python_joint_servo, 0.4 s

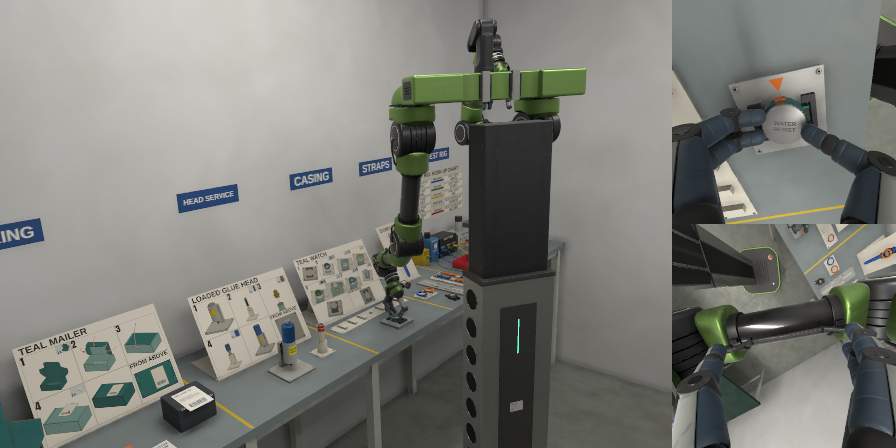R joints -5 81 124 -4 115 2, 276 -197 1652, 0 0 -100, 100 0 0, 126, tips 0 -75 146, 12 74 147, -12 74 147. L joints -3 7 63 13 -110 17, 398 179 830, -3 -2 -100, -97 -25 4, 34, tips 0 25 129, 12 -26 131, -12 -26 131. Torso joints 831. Base. Camera -1396 833 1673, 95 -22 -23, -24 -97 -6
right.servo_j([-0.091, 1.409, 2.172, -0.064, 2.005, 0.043])
right.gripper.move(0.126)
right.move_thumb(0.000, -0.075, 0.146)
right.move_index(0.012, 0.074, 0.147)
right.move_middle(-0.012, 0.074, 0.147)
left.servo_j([-0.049, 0.124, 1.092, 0.225, -1.914, 0.299])
left.gripper.move(0.034)
left.move_thumb(0.000, 0.025, 0.129)
left.move_index(0.012, -0.026, 0.131)
left.move_middle(-0.012, -0.026, 0.131)
torso.move(0.831)
base.move(0.000, 0.000, 0.000)

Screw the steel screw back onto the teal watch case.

right.servo_j([-0.090, 1.409, 2.171, -0.064, 2.005, 0.042])
left.servo_j([-0.188, 0.135, 1.075, -0.155, -1.919, -0.228])
left.gripper.move(0.019)
left.move_thumb(0.000, 0.017, 0.126)
left.move_index(0.012, -0.019, 0.129)
left.move_middle(-0.012, -0.020, 0.129)
